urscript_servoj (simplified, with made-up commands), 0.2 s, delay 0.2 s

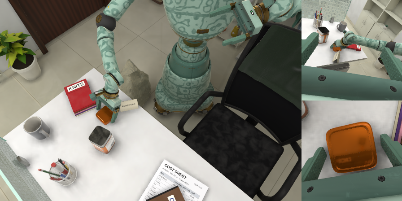R joints 23 47 -27 83 48 -80 86, 498 -490 17, 33 -32 -89, -70 -71 -1, 96. L joints 113 46 -106 129 4 -3 -75, 407 -28 441, 21 -96 -18, -95 -24 18, 110. Torso joints 349. Camera 986 -267 977, -50 0 -87, 3 100 -2
right: servoj([0.4036, 0.8273, -0.4737, 1.4412, 0.8459, -1.3927, 1.5086])
right: rq_move(32)
left: servoj([1.9711, 0.8071, -1.8561, 2.2545, 0.0626, -0.0583, -1.3029])
left: rq_move(0)
set_torso([0.349])

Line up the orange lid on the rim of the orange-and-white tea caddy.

right: servoj([0.4059, 0.8241, -0.4752, 1.4371, 0.8439, -1.3929, 1.5079])
right: rq_move(91)
left: servoj([1.9701, 0.8066, -1.8560, 2.2537, 0.0622, -0.0579, -1.3031])
